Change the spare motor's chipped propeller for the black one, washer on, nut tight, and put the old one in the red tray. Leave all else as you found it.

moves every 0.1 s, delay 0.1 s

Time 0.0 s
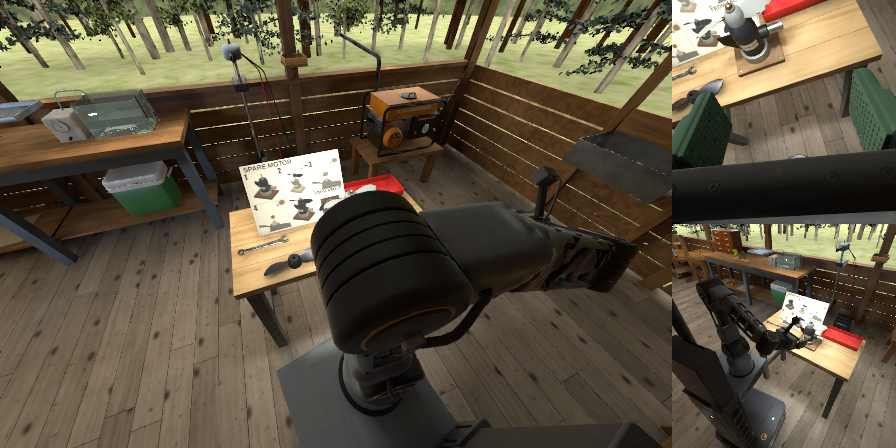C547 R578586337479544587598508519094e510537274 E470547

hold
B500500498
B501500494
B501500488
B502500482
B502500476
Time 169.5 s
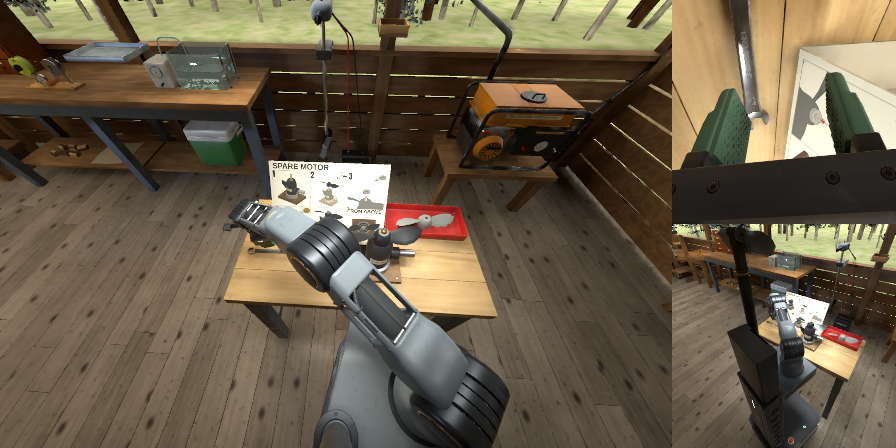C553 R442658367506590543467461586074e496578294 E517553

R487451517527481485500
R488456515523485486500
R491466511518490488500
R494478507512493491500
R497489504506497496500
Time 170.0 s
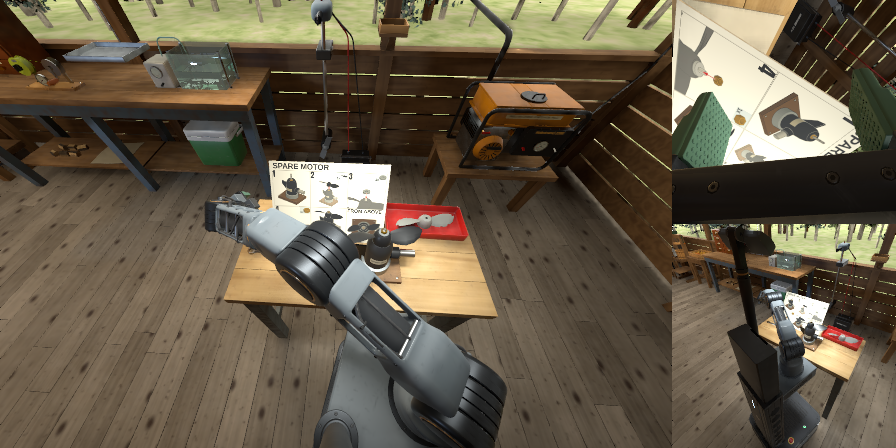C553 R436638374509566574437446556094e494575289 E517553

R500496502502499499500
hold
hold
hold
hold
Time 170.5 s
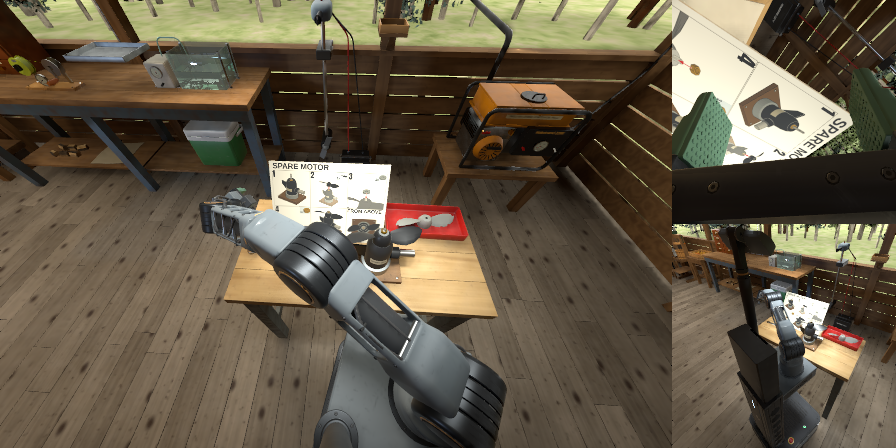C553 R436637375509565576436446554094e494575289 E517553

R500500500
hold
hold
hold
hold
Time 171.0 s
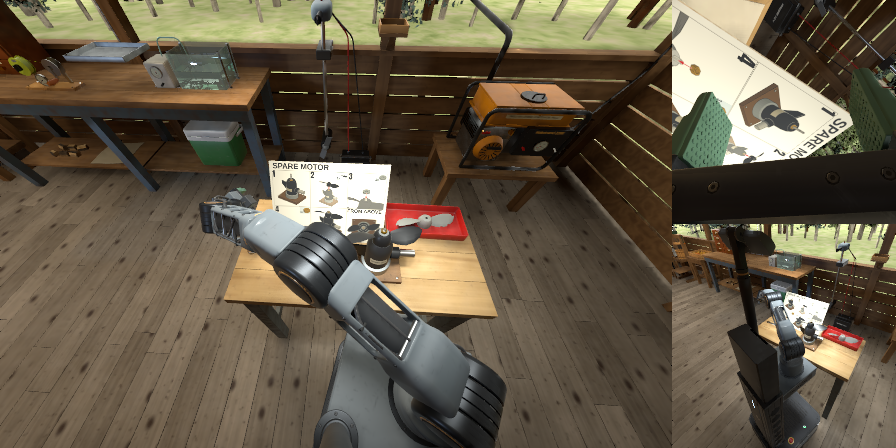C553 R436637375509565576436446554094e494575289 E517553

done
